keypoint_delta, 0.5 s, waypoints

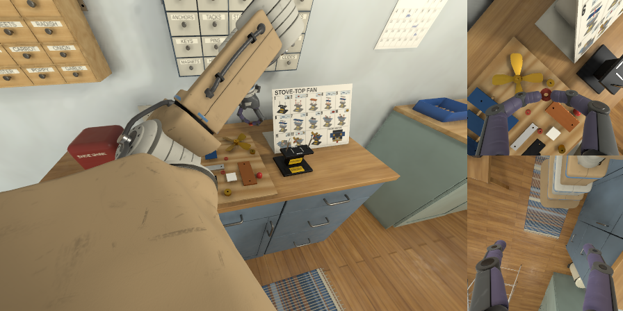R 328 266 -132, 0 100 0, -42 0 91, 126, tips 0 -74 146, 0 74 147. L 76 360 602, 18 97 16, 83 -6 -56, 13, tips 0 16 130, 0 -13 131. Base. Head 65 42. Camera 521, 0 67 74, 100 0 0

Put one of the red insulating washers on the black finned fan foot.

R500500499500500501500500501i500500500 L660467453495501481531498480t500498499i500503499 B500500500
